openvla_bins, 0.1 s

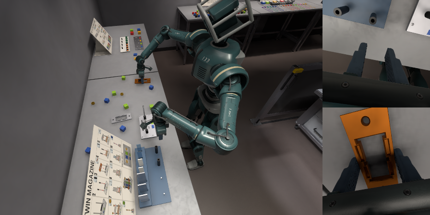R -172 -252 1453, 1 68 74, 7 74 -67, 58. L -7 151 866, 1 67 74, -19 -73 66, 32. Base. Camera 919, -1 -67 -74

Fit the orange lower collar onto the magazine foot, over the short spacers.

128 124 121 128 129 129 114 128 128 128 128 128 128 74 128 128 128
